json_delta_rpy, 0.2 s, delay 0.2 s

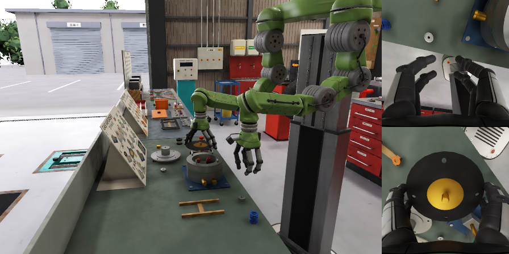R 442 -274 58, 0 0 -100, -40 92 0, 126, tips 19 -80 143, 18 81 143, -18 80 143, -18 -80 143. L 485 126 100, 0 0 -100, -16 -99 0, 37, tips 19 26 147, 18 -26 147, -18 -26 147, -18 26 147. Base. Camera 1107 794 519, -48 -84 -28, -87 50 -1

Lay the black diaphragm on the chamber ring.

{"right": {"position": {"x": 14.3, "y": 26.1, "z": 26.1}}, "left": {"grip": 0.30}}
